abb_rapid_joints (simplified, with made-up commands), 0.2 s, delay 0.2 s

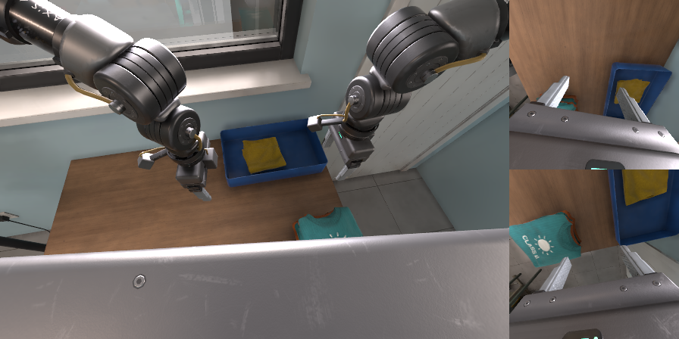R joints 110 34 -113 138 -70 3 95, 380 -225 272, 0 0 -100, 99 12 0, 90. L joints 109 14 -112 138 -60 -3 -62, 348 101 261, 1 -10 -100, 100 -4 2, 89. Torso joints 807. Base. Camera 114 -4 725, 48 -3 -88, -6 -100 0
T_ROB_R: MoveAbsJ [110.0,33.6,-112.8,138.0,-70.3,2.6,94.6], v10, fine, tool0;
T_ROB_R: g_MoveTo 90.3;
T_ROB_L: MoveAbsJ [109.2,13.8,-112.3,137.9,-60.3,-3.3,-62.3], v10, fine, tool0;
T_ROB_L: g_MoveTo 88.6;
Set_torso [807.3];
Set_base [0.0,0.0,0.0];

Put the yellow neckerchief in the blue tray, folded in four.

T_ROB_R: MoveAbsJ [110.2,34.1,-112.9,138.7,-70.2,2.7,94.8], v20, fine, tool0;
T_ROB_L: MoveAbsJ [109.5,13.5,-112.2,138.4,-60.5,-2.7,-61.5], v10, fine, tool0;
